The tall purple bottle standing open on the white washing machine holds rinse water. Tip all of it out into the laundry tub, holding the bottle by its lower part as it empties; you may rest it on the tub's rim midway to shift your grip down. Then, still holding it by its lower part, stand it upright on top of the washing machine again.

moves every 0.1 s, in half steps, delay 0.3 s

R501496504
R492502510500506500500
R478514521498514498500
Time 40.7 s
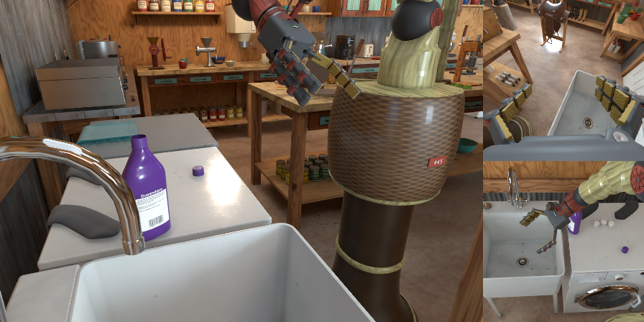C522 R538526383550558436428486432132e567412467

R460528537498524498500
R446538554497532496500
R436544568497536496500
R431548575497538496500
R434548577497538496500
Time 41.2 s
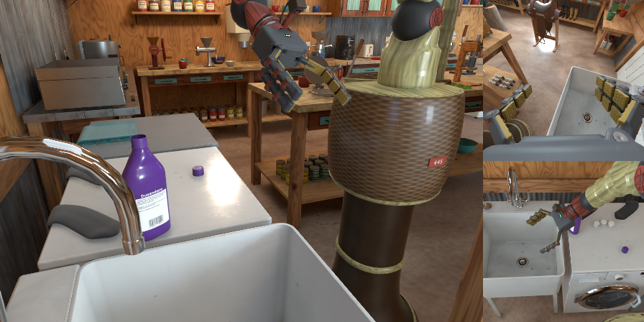C522 R532530388542557429420487442132e565413469

R434548579498536498500
R434548579498536498500
R435548580499536496500
R433548581499536496500
R432548579498536498500
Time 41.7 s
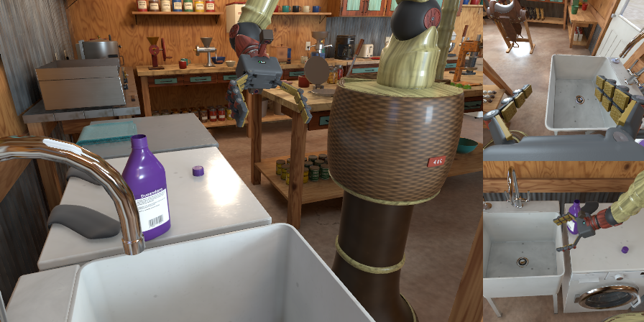C522 R514543408518553418405488471132e556418480

R430550577498538498500
R429552573499538496493
R428552568499538496500
R427556562499540496487
R425556552498542498500
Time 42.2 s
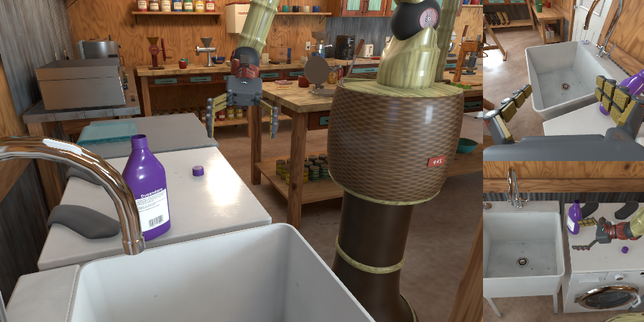C522 R495557428492551414400492504132e547427492

R424556540498542498480
R427556525499540496500
R429556510499540496482
R433552493500540498500
R441546479500536498500
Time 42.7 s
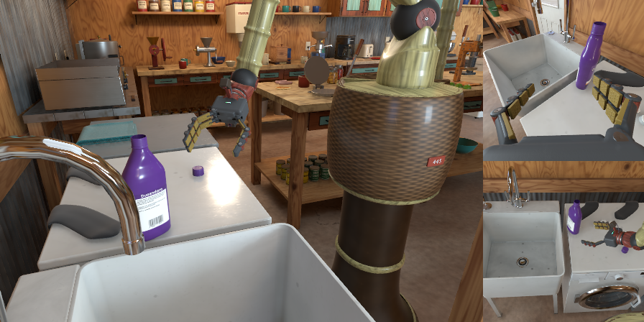C522 R476572442465550420408496538119e539440499

R454536473500530498500
R466526472500524500500
R479514478500516500500
hold
hold
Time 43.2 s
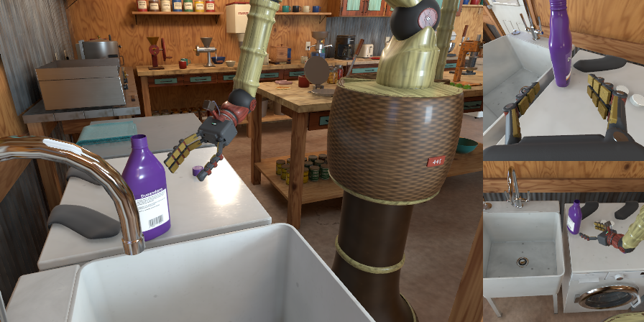C522 R460585440445550433423500564105e534452492

hold
hold
hold
R502496498
R502494498
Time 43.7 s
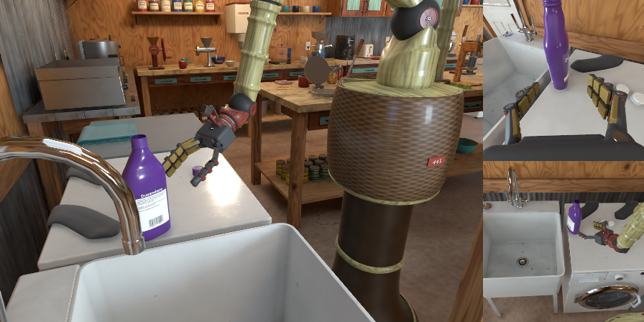C522 R458586438442550436426500568105e534454488

hold
R504494499
hold
hold
R497500484
R491506465500502500500
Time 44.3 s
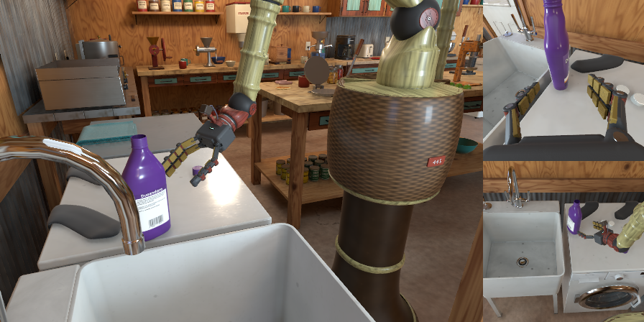C522 R458586437442550436426500568105e535454487

R476520450
R462530442500502502500
R456534444
R460532451
R463528458
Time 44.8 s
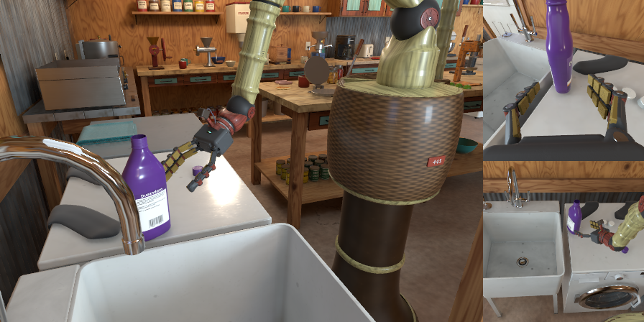C522 R455588431441550437427500568105e534457483

R469524466500500500485
R474520471
R477516476
R482512481
R489508486
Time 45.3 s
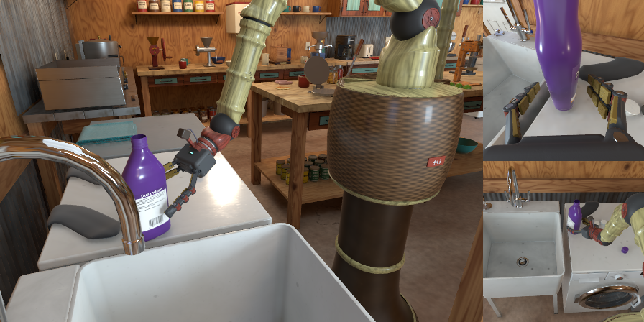C522 R444597418441550437427500568105e530469475

R494502493
hold
hold
R503496504500500500460
hold
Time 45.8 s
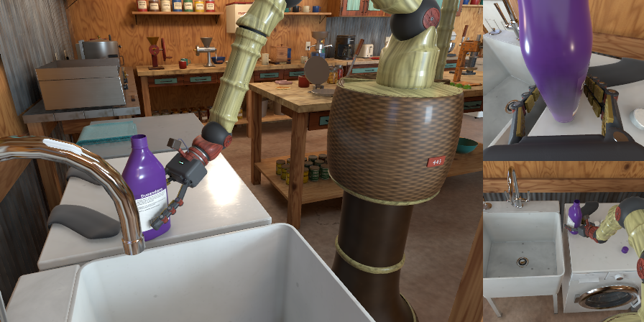C522 R440601413441550437427500568090e528474472

hold
hold
hold
hold
hold
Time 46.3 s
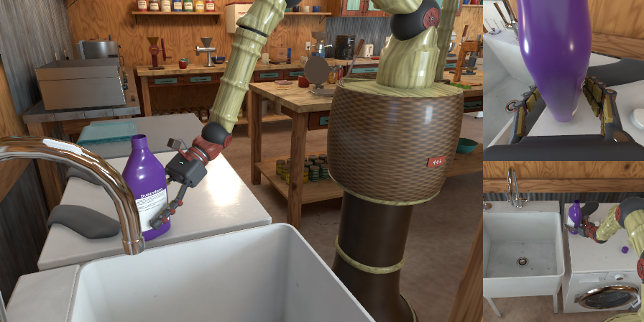C522 R440601414441550437427500568084e528474472

hold
hold
hold
hold
hold
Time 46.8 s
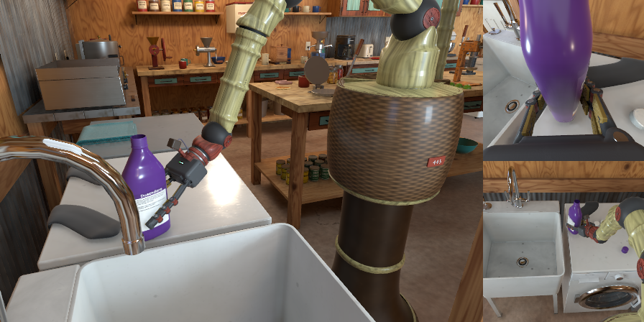C522 R440601414441550437427500568058e528474472

hold
hold
R501494504
hold
hold
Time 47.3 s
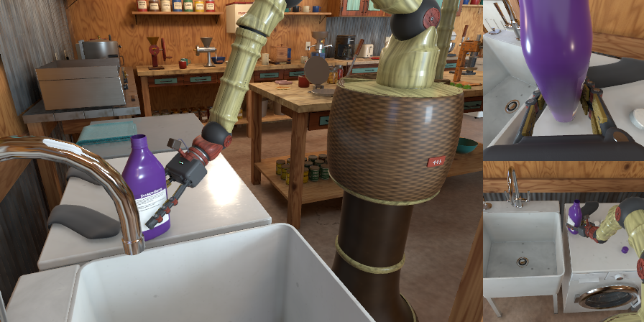C522 R440601414441550437427500568058e528474472

hold
R502480502
R504462499
R513440493
R528430486500498500500
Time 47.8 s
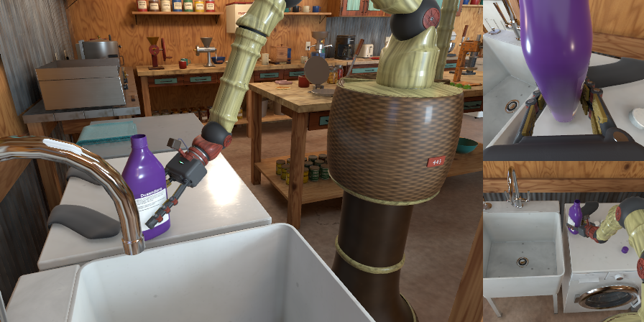C522 R440601414441550437427500568058e528474472

R555436471500492500500
R579450456498488498500
R595466446497486495500
R599476443498486490500
R600482441497488486500
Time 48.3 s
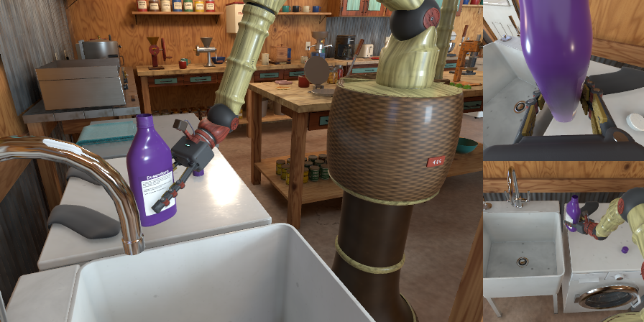C522 R448588409443551435425500566058e533462471

R601486443495488487500
R601488443495488487500
R603492445495490487500
R603492445495492485500
R603494445495492485500
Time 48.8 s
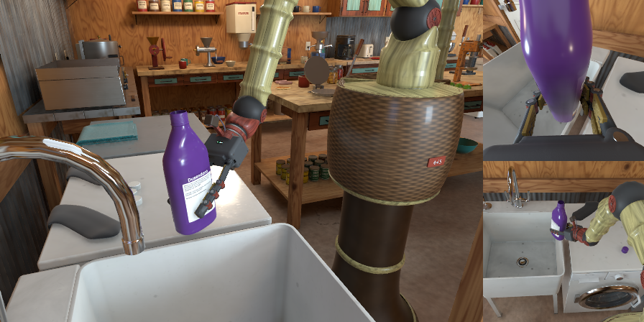C522 R473583394455553428419509558058e542452463

R601494443497492486500
R601494443497492486500
R601494445495494487500
R601494445495494487500
R601496445495494487500
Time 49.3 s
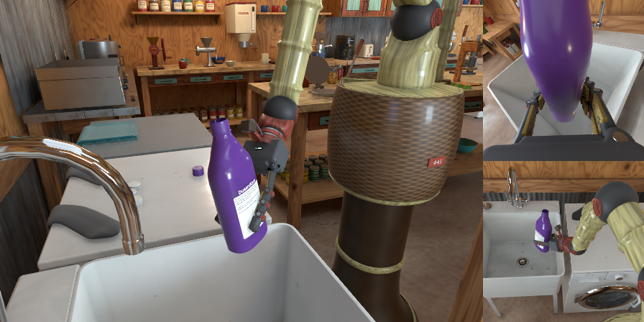C522 R500583379467556424417521552058e551447453

R601496445495496487500
R602498447497496484500
R600496447497496484500
R592496451497498486500
R583496457496498489500
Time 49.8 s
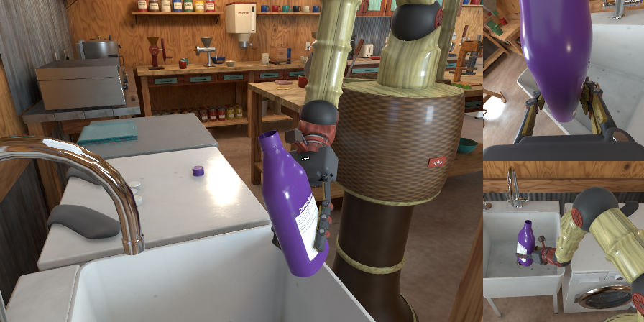C522 R526584363477557421419533548058e563445442

R568496464496498491500
R552496475498498492500
R528496488
R510494498500500498500
R501494504
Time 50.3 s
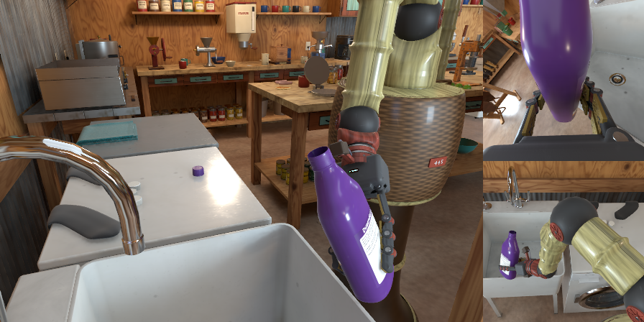C522 R547584351484557419422543546058e574445432

hold
hold
hold
R500494502498500490500
R498494502496500480500
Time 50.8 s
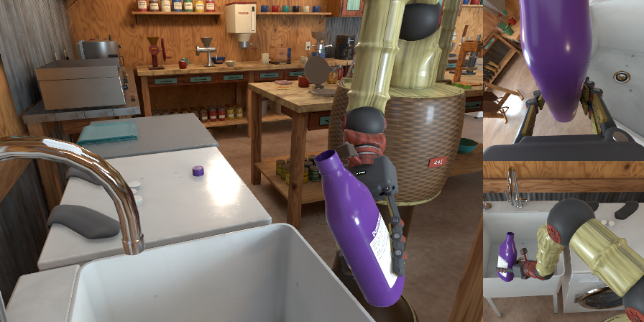C522 R549585350486557419423544546058e576445431

R493492506494500471500
R493490506495500464500
R493490506494500460500
R493490504492500461500
R493490506492500461500
